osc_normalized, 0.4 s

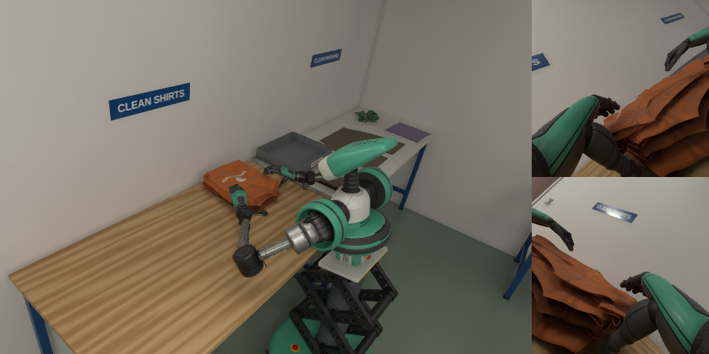R 624 -201 866, 63 48 -61, 48 38 79, 96, tips 15 -13 123, 21 104 125, 4 106 125, -12 107 122, -28 103 103. L 615 68 862, 65 -43 -63, -52 36 -78, 96, tips 15 13 123, 21 -106 124, 4 -106 125, -12 -106 121, -28 -104 102. Base. Camera -441 1274 1964, 51 -69 -51, -75 -65 11

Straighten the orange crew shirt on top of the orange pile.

[-0.002, -0.018, -0.003, 0.000, 0.000, 0.000, -1.00, 0.000, 0.000, 0.000, 0.000, 0.000, 0.000, 0.000, 0.000, 0.000, 0.000, 0.000, 0.000, 0.000, 0.000, 0.000, -0.001, 0.020, -0.001, 0.000, 0.000, 0.000, -1.00, 0.000, 0.000, 0.000, 0.000, 0.000, 0.000, 0.000, 0.000, 0.000, 0.000, 0.000, 0.000, 0.000, 0.000, 0.000, 0.000, 0.000, 0.000]
